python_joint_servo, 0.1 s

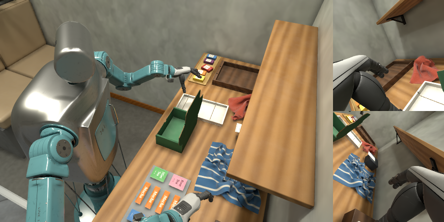R joints 33 71 -12 108 97 -55 -38, 506 -337 236, 39 12 -91, 54 77 33, 96, tips 15 -12 123, 21 106 124, 4 106 125. L joints 11 35 2 134 2 -83 62, 495 374 177, 53 -2 -85, -66 -64 -39, 96, tips 15 12 123, 21 -106 124, 4 -106 125. Torso joints 334. Base. Camera 433 -625 965, -5 70 -71, 100 8 0
right.servo_j([0.570, 1.232, -0.203, 1.885, 1.696, -0.964, -0.665])
right.gripper.move(0.096)
right.move_thumb(0.015, -0.012, 0.123)
right.move_index(0.021, 0.106, 0.124)
right.move_middle(0.004, 0.106, 0.125)
left.servo_j([0.198, 0.618, 0.035, 2.333, 0.026, -1.449, 1.076])
left.gripper.move(0.096)
left.move_thumb(0.015, 0.012, 0.123)
left.move_index(0.021, -0.106, 0.124)
left.move_middle(0.004, -0.106, 0.125)
torso.move(0.334)
base.move(0.000, 0.000, 0.000)

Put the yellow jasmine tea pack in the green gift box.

left.servo_j([0.220, 0.714, 0.039, 2.313, 0.206, -1.554, 0.756])
